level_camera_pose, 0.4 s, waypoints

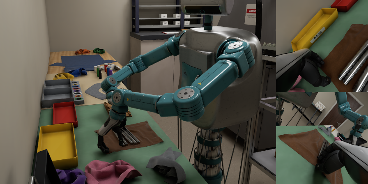R -86 570 1244, 6 99 -12, 40 -14 -91, 12, tips 15 33 124, 21 60 125, 4 60 125. L -104 565 1017, 30 95 7, 93 -30 19, 46, tips 15 -17 124, 21 -77 126, 4 -77 125. Base. Camera 589, 0 31 95, 100 0 0
R479642561506599488540486409012t500500500i500500500m500500500 L474641504530595507593470519046t500500500i500500500m500500500 B500500500

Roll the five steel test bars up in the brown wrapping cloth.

R478638562506599488540486409014t500499500i500502500m500502500 L474639504530595505594469516049i499496500
